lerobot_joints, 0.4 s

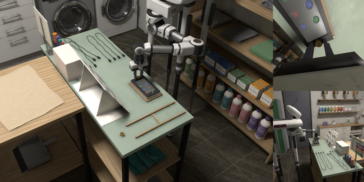R joints -95 91 85 134 85 93 72, 544 157 55, 0 -1 -100, 93 -37 0, 32. Torso joints 626. Base. Camera 1572 1233 1287, -51 -54 -68, -74 68 2
{"j1.pos": -94.7, "j2.pos": 90.8, "j3.pos": 84.6, "j4.pos": 134.3, "j5.pos": 85.1, "j6.pos": 93.1, "j7.pos": 72.0, "grip.pos": 29, "t1.pos": 626.0, "forward.pos": 0.0, "left.pos": 0.0, "turn_left.pos": 0.0}

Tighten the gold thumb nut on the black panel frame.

{"j1.pos": -94.8, "j2.pos": 93.2, "j3.pos": 85.0, "j4.pos": 134.4, "j5.pos": 83.9, "j6.pos": 91.2, "j7.pos": 15.7, "grip.pos": 29, "t1.pos": 622.1, "forward.pos": 0.1, "left.pos": 0.2, "turn_left.pos": 0.0}
